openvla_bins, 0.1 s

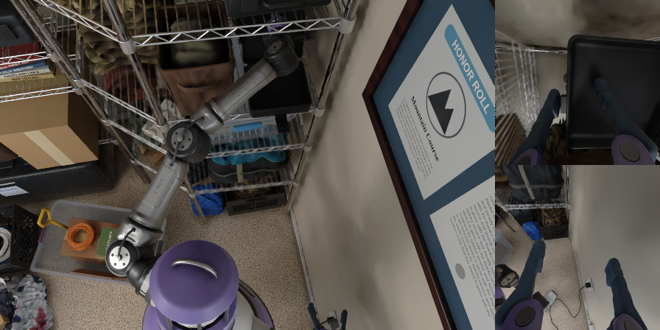R 267 488 1257, 6 -48 87, 98 22 5, 100. L 89 -429 1084, 1 -76 65, 36 61 71, 57. Camera 2257, -1 -39 -92

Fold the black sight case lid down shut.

128 128 128 128 128 128 255 128 129 128 128 128 128 143
